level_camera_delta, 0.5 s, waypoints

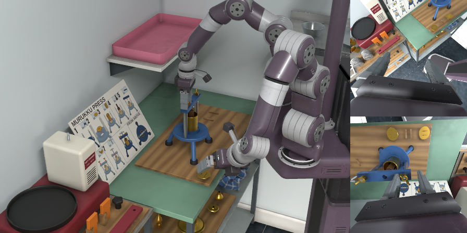R 42 989 1797, -1 100 1, -28 0 -96, 46. L 120 920 1259, -41 73 54, 91 26 32, 94. Base. Camera 1269, 0 50 86, 100 0 0

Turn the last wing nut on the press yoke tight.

R509500467500481499500 L501500499500500500500 B500500500
